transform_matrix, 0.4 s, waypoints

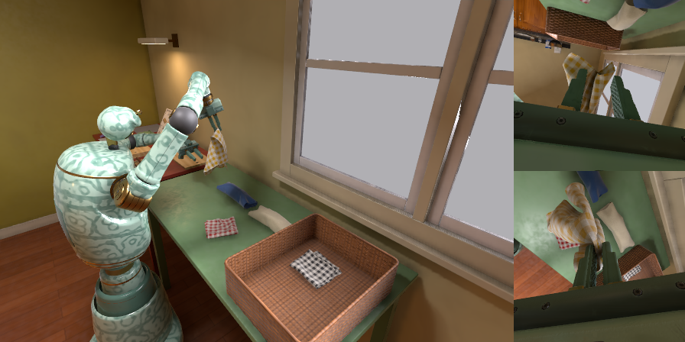R 504 -99 463, 29 -10 -95, 90 -31 31, 10. L 495 126 253, 12 -94 -32, 99 12 3, 34. Base. Camera -72 -1158 819, 54 72 -43, 80 -60 0
right matrix: 0.326 0.899 0.291 0.504 0.945 -0.309 -0.104 -0.099 -0.004 0.310 -0.951 0.463; gripper: 0.010
left matrix: -0.012 0.993 0.120 0.495 0.318 0.117 -0.941 0.126 -0.948 0.027 -0.317 0.253; gripper: 0.034
base: 0.000 0.000 0.000

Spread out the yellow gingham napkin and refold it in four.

right matrix: 0.539 0.802 0.259 0.504 0.842 -0.509 -0.178 -0.098 -0.011 0.314 -0.950 0.463; gripper: 0.006
left matrix: -0.008 0.981 0.195 0.493 0.226 0.192 -0.955 0.111 -0.974 0.036 -0.223 0.246
